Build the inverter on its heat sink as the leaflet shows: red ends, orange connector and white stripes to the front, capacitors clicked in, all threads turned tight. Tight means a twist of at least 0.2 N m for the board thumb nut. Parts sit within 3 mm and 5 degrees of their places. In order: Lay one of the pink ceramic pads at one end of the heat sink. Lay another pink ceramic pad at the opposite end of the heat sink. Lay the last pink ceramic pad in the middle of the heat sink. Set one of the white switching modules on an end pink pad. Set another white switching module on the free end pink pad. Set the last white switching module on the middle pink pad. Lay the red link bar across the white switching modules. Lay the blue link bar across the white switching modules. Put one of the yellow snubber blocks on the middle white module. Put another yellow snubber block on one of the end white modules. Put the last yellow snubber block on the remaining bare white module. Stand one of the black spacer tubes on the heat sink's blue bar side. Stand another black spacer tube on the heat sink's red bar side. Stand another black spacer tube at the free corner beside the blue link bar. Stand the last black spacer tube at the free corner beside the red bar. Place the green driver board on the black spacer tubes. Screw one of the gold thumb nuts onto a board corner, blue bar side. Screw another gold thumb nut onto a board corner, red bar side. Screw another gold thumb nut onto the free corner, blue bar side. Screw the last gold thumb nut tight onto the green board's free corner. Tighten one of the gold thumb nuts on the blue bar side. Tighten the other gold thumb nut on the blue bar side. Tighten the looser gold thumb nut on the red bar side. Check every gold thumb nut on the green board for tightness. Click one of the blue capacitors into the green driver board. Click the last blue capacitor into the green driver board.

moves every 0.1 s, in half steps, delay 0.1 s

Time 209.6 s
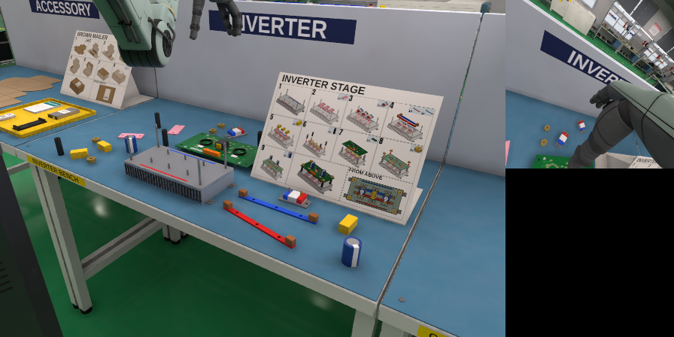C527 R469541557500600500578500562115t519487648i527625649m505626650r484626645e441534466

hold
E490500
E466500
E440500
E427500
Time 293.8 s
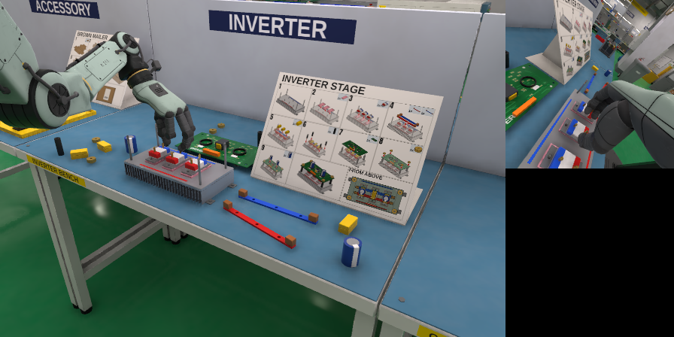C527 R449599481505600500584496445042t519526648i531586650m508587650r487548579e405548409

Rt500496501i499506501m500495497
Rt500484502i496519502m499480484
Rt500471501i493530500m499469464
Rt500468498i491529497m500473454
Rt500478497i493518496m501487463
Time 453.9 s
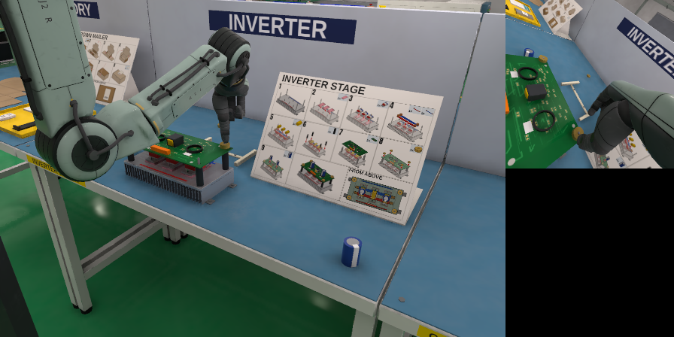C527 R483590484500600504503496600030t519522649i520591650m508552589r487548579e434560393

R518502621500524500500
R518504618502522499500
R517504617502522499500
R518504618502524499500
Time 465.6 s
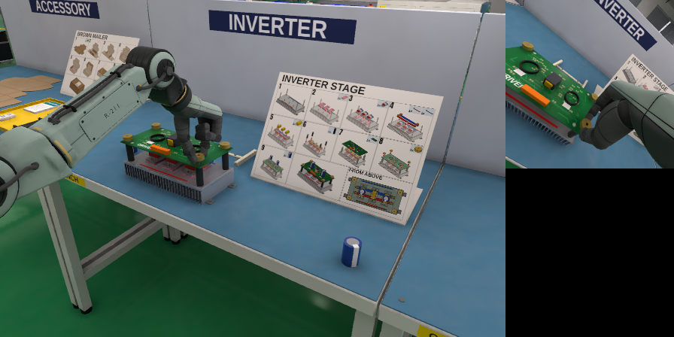C527 R468595454504600502554497584009t521535649i522573650m508554576r487551567e407559355

R500506500
hold
hold
R502500499501500502500t500506499i500494499
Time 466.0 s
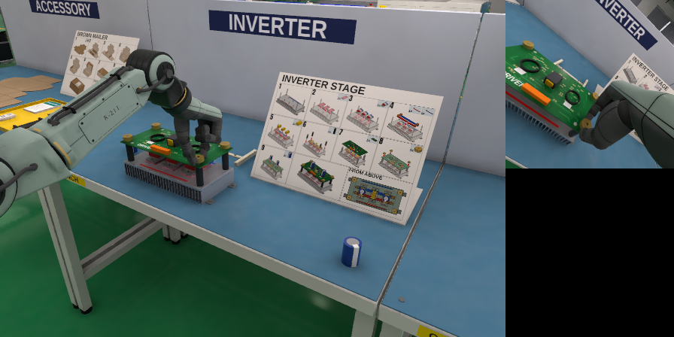C527 R468595454504600502554497584009t521535649i522573650m508554576r487551567e407559355

R502498499504500503500t499500500i500499500
Rt500499500i500501500
R500502500
Rt500500499i500501500
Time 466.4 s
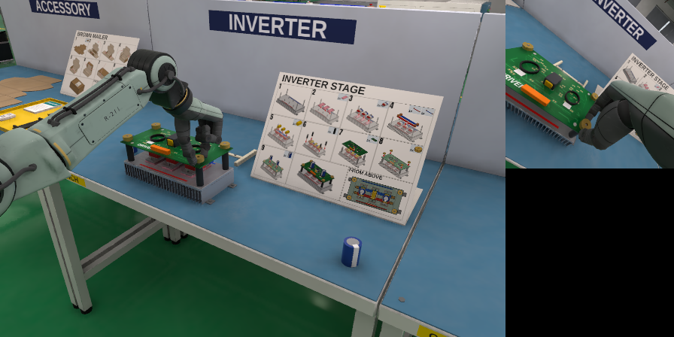C527 R468595454502600503554496584012t520533649i521574651m508554576r487551567e407559355

Rt500499500i500501500
Rt500495500i499505499m500500501r500500501
Rt500492500i499509499m500500502r500498506
R503500507t500495500m500499508r500497508
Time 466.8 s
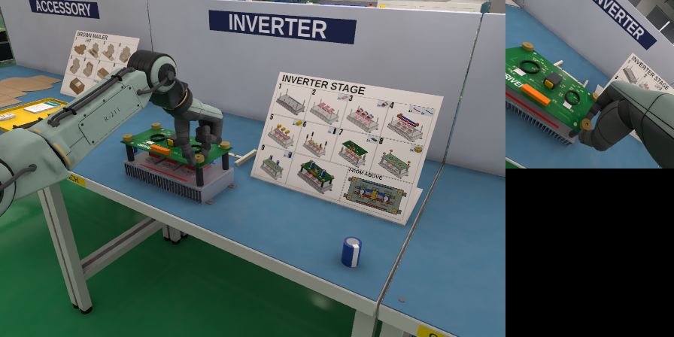C527 R468596454502600503554496584019t520528649i521579650m508554577r487551569e407559355

R505500515t499499500m500499506r500497508
R497500526t499502500i499501500m500500507r500499506
R489500534m500501504r500500504
R500498538t501505499m500501504
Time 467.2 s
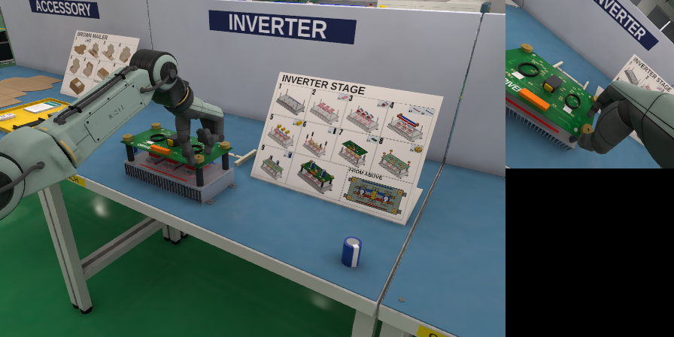C527 R468596458502600503554496584027t518522649i520584650m508553585r487548578e409559358

R517498536t501508499r500500502
R533498524t500510499m500500502
R542500505t497511499m500500502
R538500482t493507499
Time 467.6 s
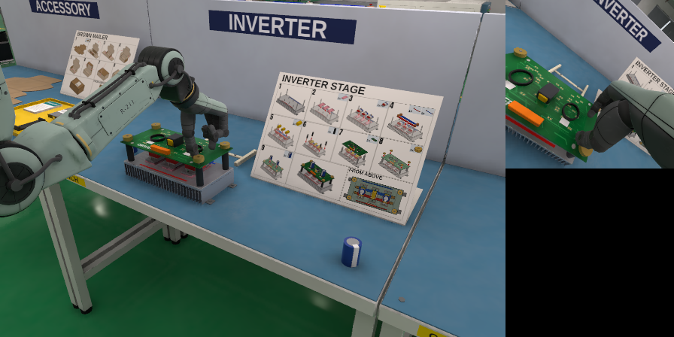C527 R473595464502600503555496584018t525532648i520584650m508553588r487548580e413560364

R525500464t492502499m500499502
R503500459t494498500
R481500465t497496500
R469500481t500495501
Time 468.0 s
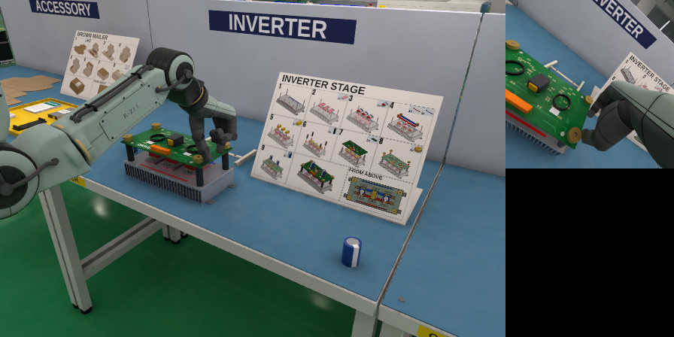C527 R474595456502600504554496584014t516535647i520584650m508552590r487548580e410560360

R463502497t502494501
R466502518t505494501
R476500533t508498501
R495498542t509502501
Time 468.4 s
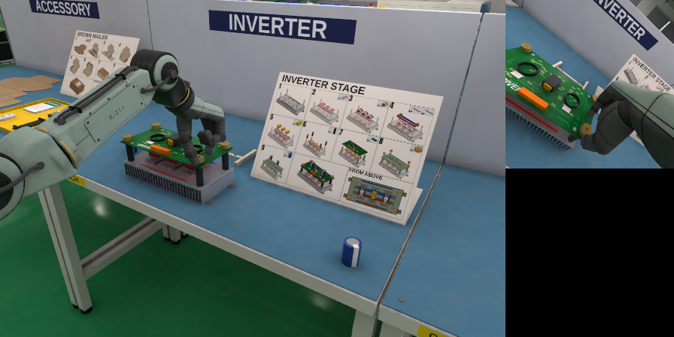C527 R468595458502600503554496584027t516522649i520584650m508552590r487548580e409559358

R517500541t507507500
R534500526t503510499
R542498505t499510499
R536498483t495507499
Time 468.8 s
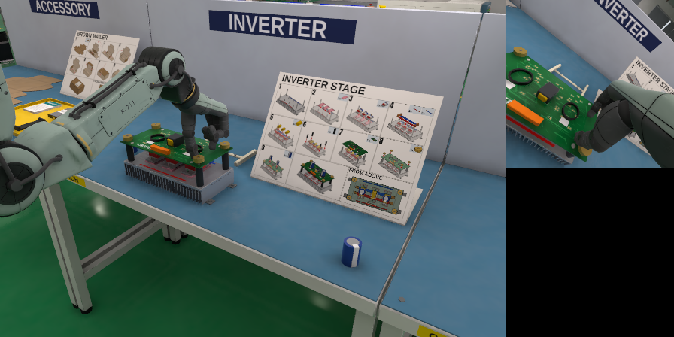C527 R473595464502600503554496584018t528530649i520584650m508552590r487548580e413560364

R524500467t492502499
R505502460t491498500
R483502464t493494501
R467502478t496491501
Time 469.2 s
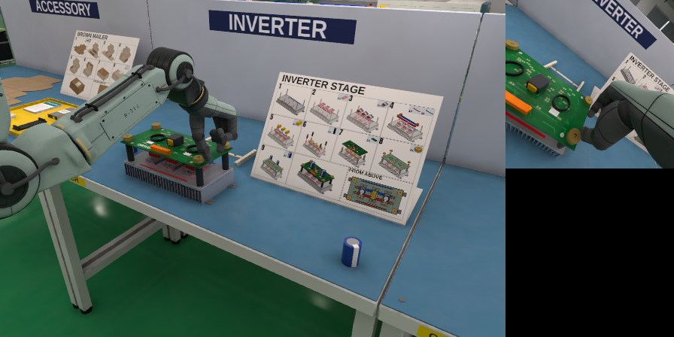C527 R475595456502600504554496584011t517537647i520584650m508552590r487548580e410560360

R460502495t499489502
R464502517t504490502
R474502534t507495501
R497500541t508501501
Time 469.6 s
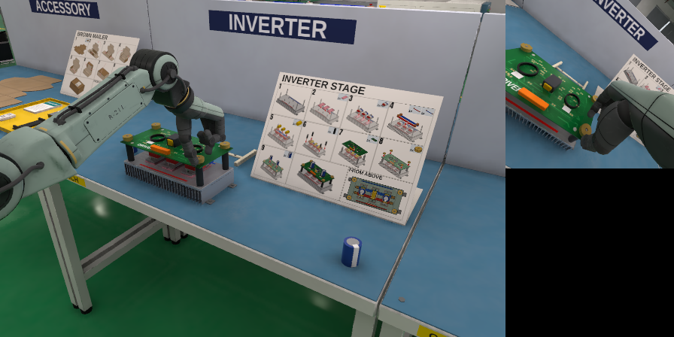C527 R468596458503600503554496584028t515521649i520584650m508552590r487548580e409559358

R518498538t507505500
R533498524t504509499
R543500506t499512499
R539500484t494510499
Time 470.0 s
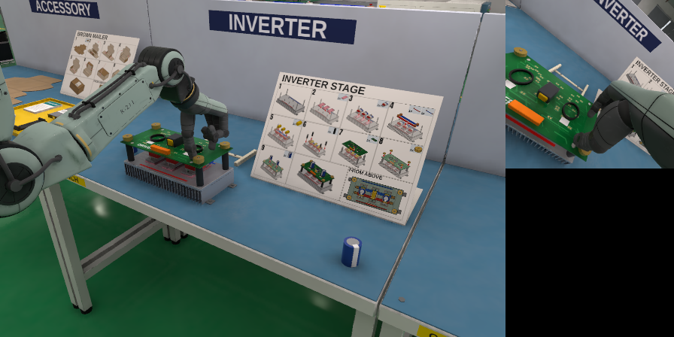C527 R472595464502600503555496584024t531525649i520584650m508552590r487548580e413560364

R529500467t490507499
R507498459t488500500
R486500460t490495500
R467502476t493492501
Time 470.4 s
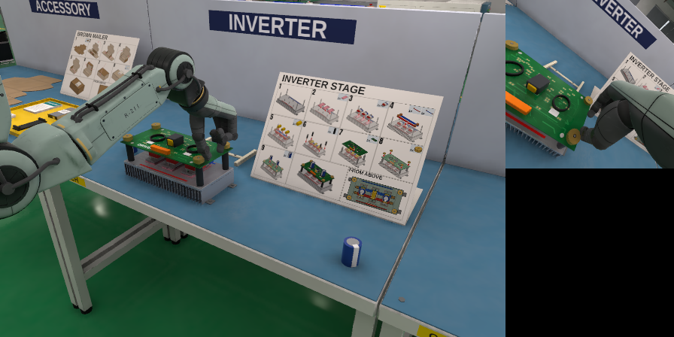C527 R475595456502600504555496584012t517537647i520584650m508552590r487548580e410560360

R458502495t498491501
R465500519t502493501
R479502534t506496501
R499502540t508500501
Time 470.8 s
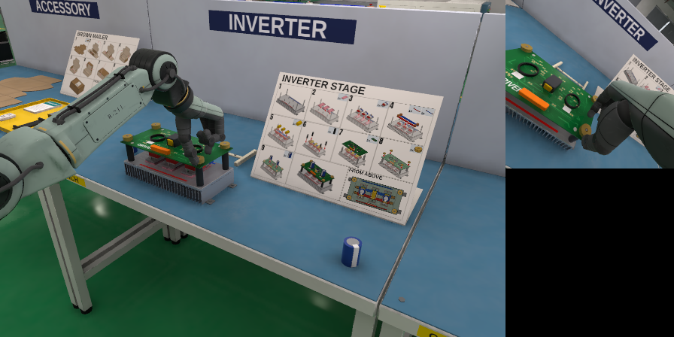C527 R468595458503600503554496584028t513521649i520584650m508552590r487548580e409559358

R517500541t508506500
R532498527t505511500
R543498506t500514499
R541500483t495511499
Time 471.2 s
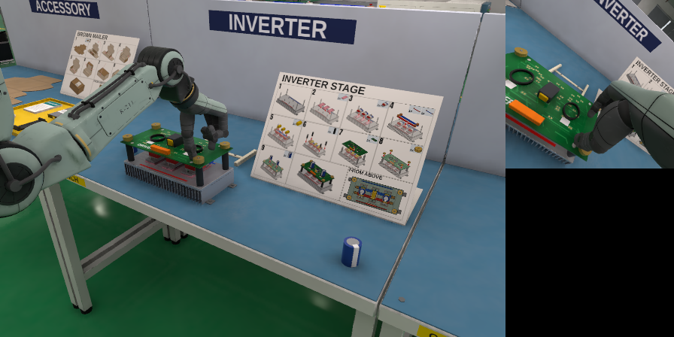C527 R472595464502600503555496584023t530526649i520584650m508552590r487548580e413560364

R529500467t489508499
R507498459t489500499
R487500462t492496500
R468500480t495492501
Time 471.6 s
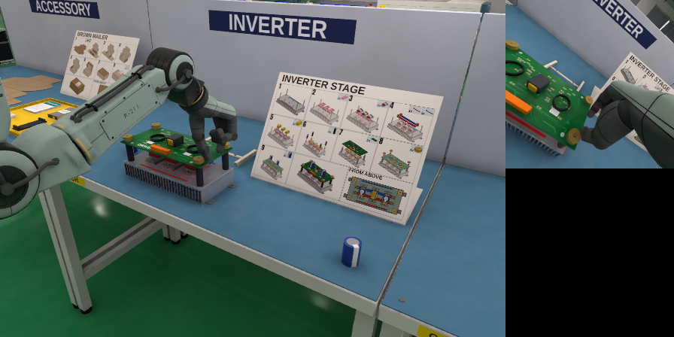C527 R475595456502600504554496584011t517538647i520584650m508552590r487548580e410560360

R459502493t498490502
R468504493t502490502
R481506487t506493502
R492504493t506497501
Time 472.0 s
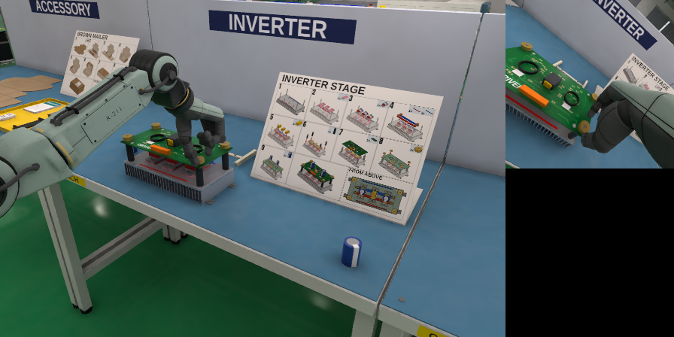C527 R468596454503600503554496584022t516527649i520584650m508552590r487548580e407559355

Rt504501500
hold
hold
R506498508
R508496516
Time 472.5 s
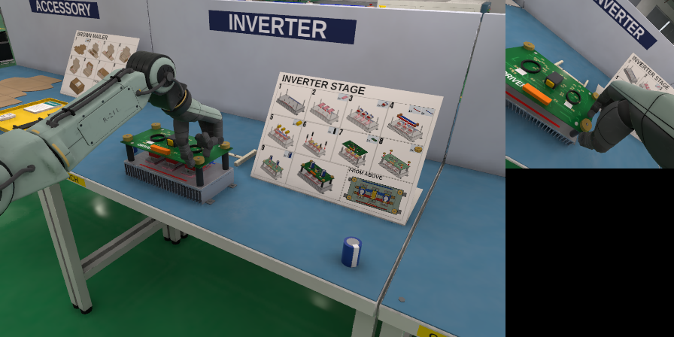C527 R468596454502600503554496584021t519528649i520584650m508552590r487548580e407559355

R499498527
R490500536t500501500
R498498538t502505499
R517498536t502508499
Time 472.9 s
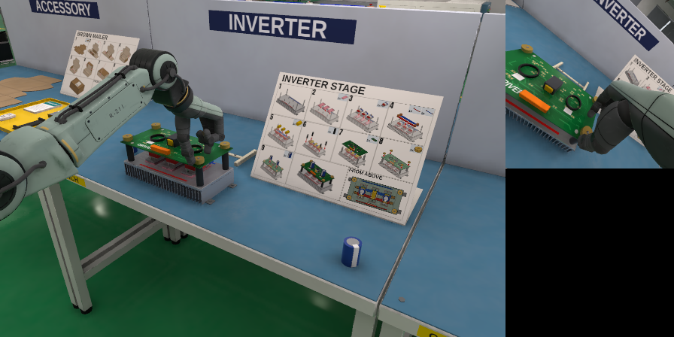C527 R467596459502600503554496584027t519522649i520584650m508552590r487548580e410560360

R533500524t500510499
R542500505t496510499
R537500480t493507499
R523500465t492502499
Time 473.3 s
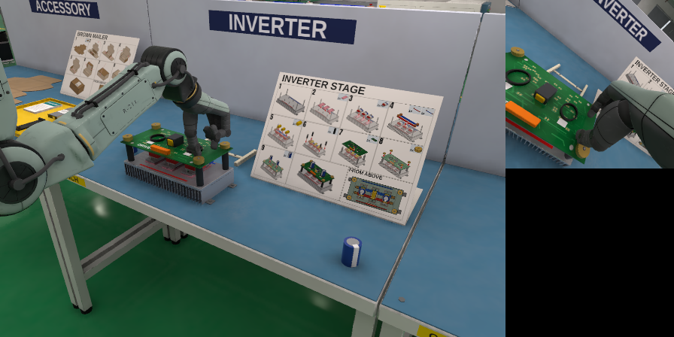C527 R474595463502600503555496584017t522532648i520584650m508552590r487548580e413560364

R502500462t497498500
R482500466t500496500
R469500481t502494501
R463502496t503494501
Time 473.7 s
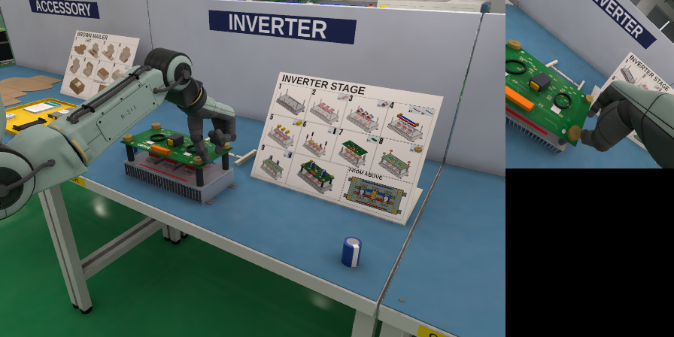C527 R474595455503600504554496584015t516534647i520584650m508552590r487548580e409559358

R469504495t506494502
R480506490501496502500
R489504492501478502500t502500500
R498502496500458500500t500502500
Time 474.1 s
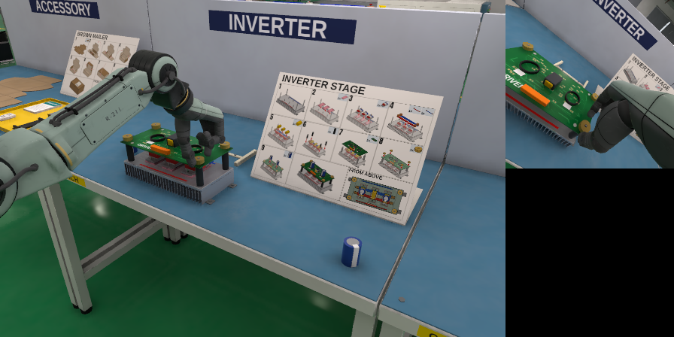C527 R468596454502600504551496586022t520527649i520584650m508552590r487548580e406559355

R503500501500448500500
R503500501500446500500t499501500
R501498502500448500500
R500500500501448502500
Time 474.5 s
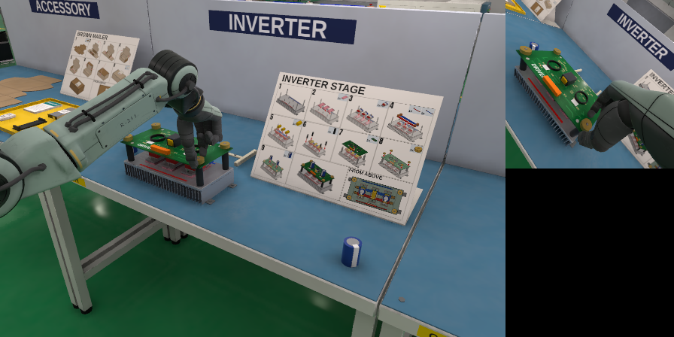C527 R468596454501600504515496599021t520528649i520584650m508552590r487548580e410560361

R500500500501448502500
R502500499498448501500
R503500501498448501500
R501500502498448501500
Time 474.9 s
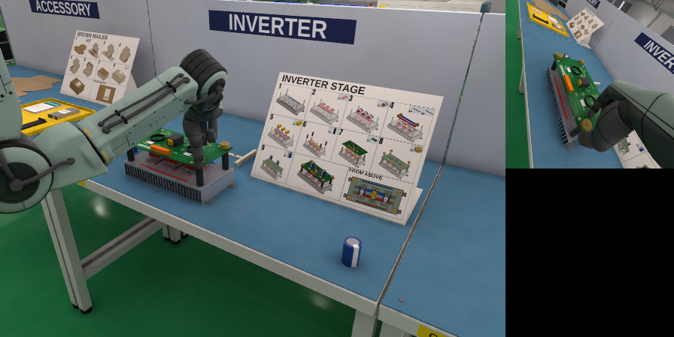C527 R468596453499600504475496597021t520528649i520584650m508552590r487548580e419560369

R500500500498446501500
R500498500500450500500
R500498500501470502500
hold
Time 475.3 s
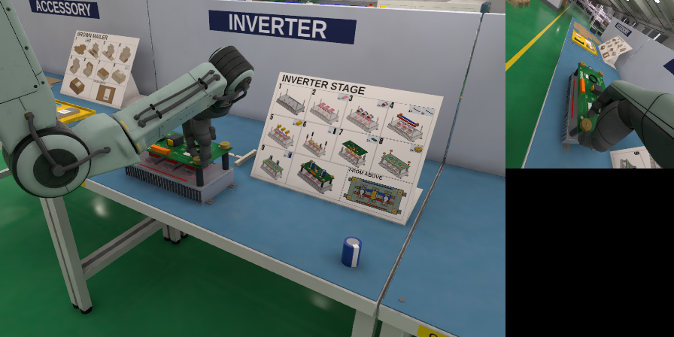C527 R468596454498600504441495580021t520528649i520584650m508552590r487548580e427558376

R500500500498500501500
R500500500
Rt500503500i500499500
Rt500506500i501496500
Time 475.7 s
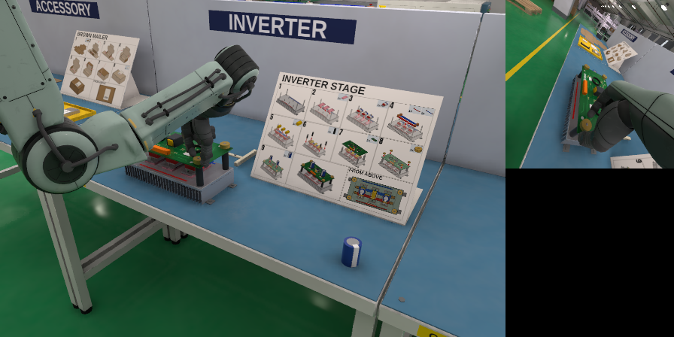C527 R468596454497600503440495580020t520528649i520584650m508552590r487548580e427558377

R503500501
Rt499505500i500496500
Rt500505499i500496500
Rt500500499i500496500
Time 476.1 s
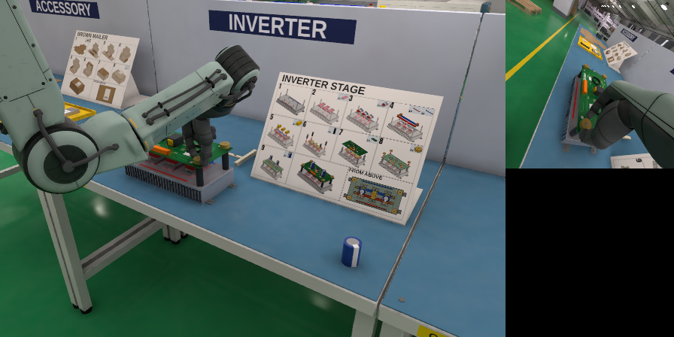C527 R468596454497600503440495580012t520534649i520580650m508552590r487548580e428558377

Ri500496500
Ri501495500
Rt501507499i501494499m500500499r500500499
Rt501513497i502489496m500499496r500500496
Rt501515497i502488496
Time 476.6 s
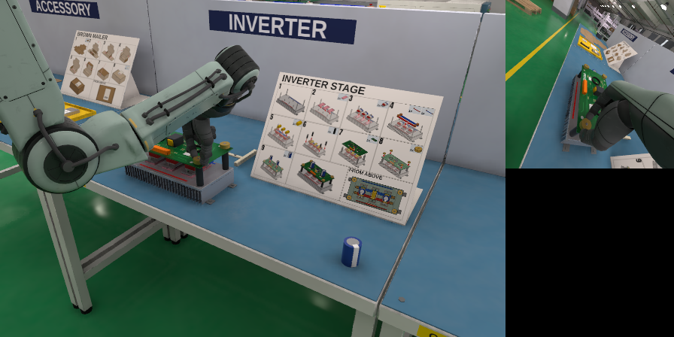C527 R468596454497600503440496580010t520535648i521575650m508552589r487548579e428558377

Rt501515497i502487496m500500496r500500496
Rt501515496i502486496m500500496r500500497
Rt501517495i502484495m500500496r500500497
Rt502519494i503482494m500500496r500501497
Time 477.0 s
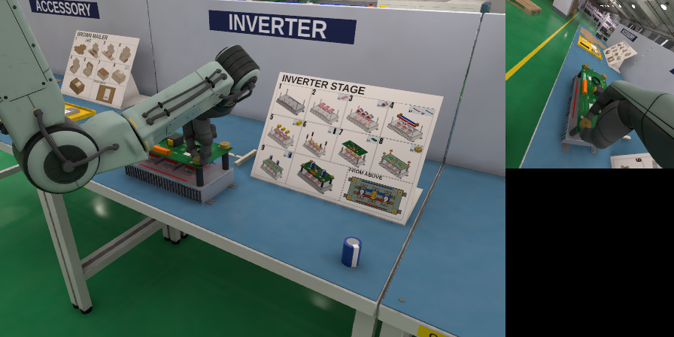C527 R468596454497600503440496580008t520536648i521575650m508552584r487548574e428558377

R498500501500502500500t502524492i504477491m500500496r500501497
R497502499500516500500t504536485i507465484m500500497r500501497
R496502497500530500500t505540482i508461481m500501497r500501497
R496502497500538500500t505541481
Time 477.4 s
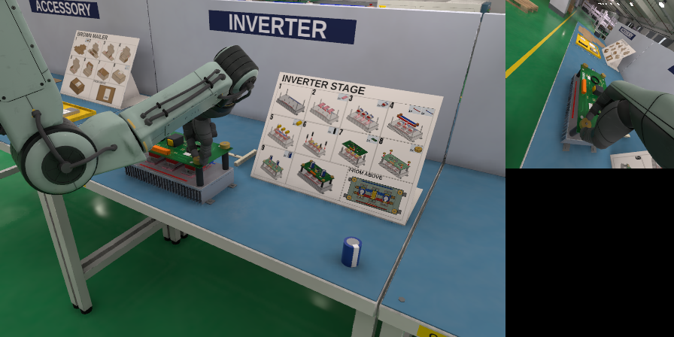C527 R468596454497600504447496585007t519537648i521574649m508552579r487549570e424559374

R497502499500536500500t506540482i508461481m500501498r500501498
R500502500500522500500t508540482m500501498r500502499
Rt510540482r500502499
hold
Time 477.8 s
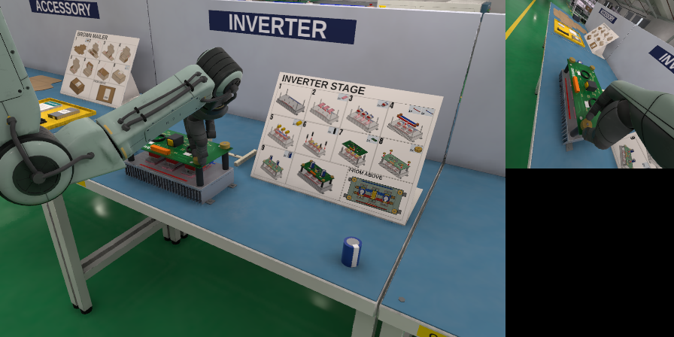C527 R468595454498600504466495594004t516539648i521571649m508553576r487551568e420559371

Rt507530486i506469484m500501500
R501500502500500500500
Rt507531485i507468483
hold
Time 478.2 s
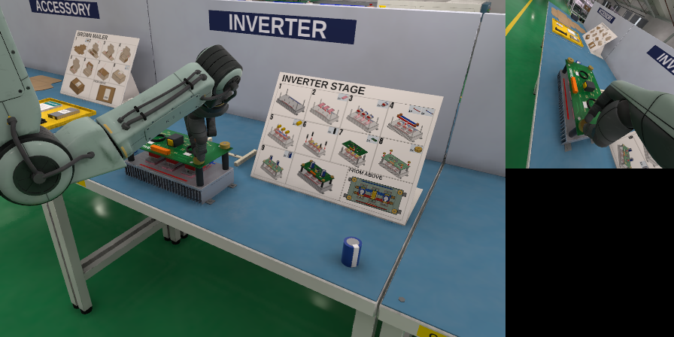C527 R468595454498600504466495594000t518546646i523568648m508554576r487552568e420560371

R500502500
hold
R500506500t505523490i505476488m500499502r500499502
R499510498t503504498i501495497m500498507r500497507
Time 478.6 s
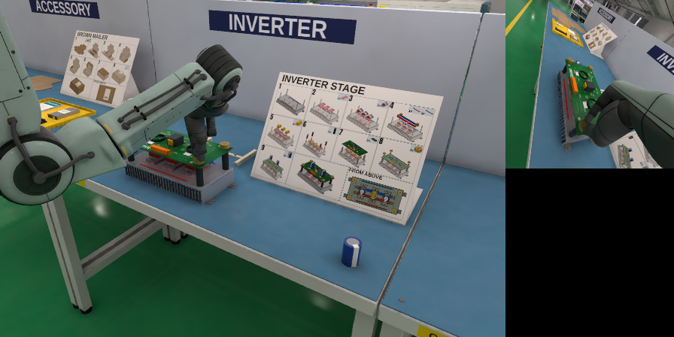C527 R468595454498600504465495594000t518546646i522568648m508554576r487552568e420560371

Rt502486502i498512501m499500508r500498507
R499510498t502482503i498516502m499500510r500499507
R497510499498500501500t502478504i497518503r500499506
Rt503477504i499509501m500499504
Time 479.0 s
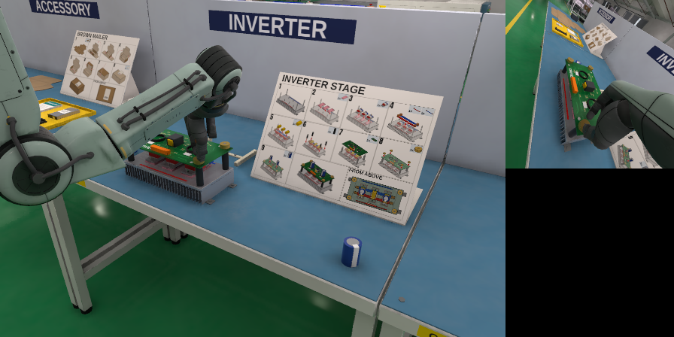C527 R468595454498600505465495594006t518543645i520583650m508553588r487549577e420560371

Rt503475504i500501500m500500502
Rt503478503m500500501
Rt499500500
Rt499508500
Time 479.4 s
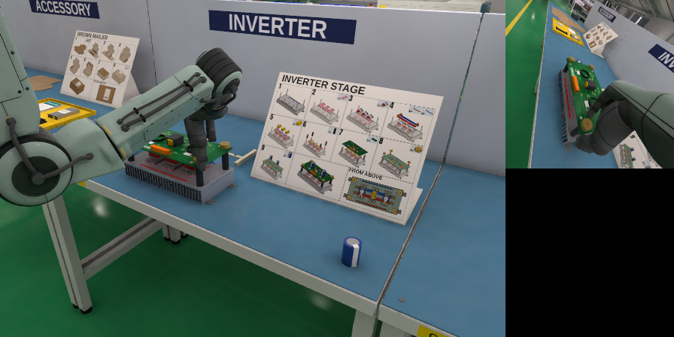C527 R468596453498600504466496594031t521519649i520585650m508552589r487548579e420560371

Rt499510499
hold
hold
R502500499
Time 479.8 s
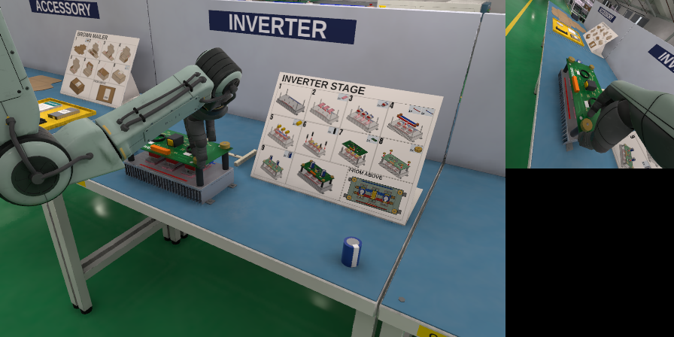C527 R468596453498600504466496594021t520528648i520585650m508552589r487548579e420560371

R503498501
hold
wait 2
Rt500501500i500496500
Rt499503500i500495500
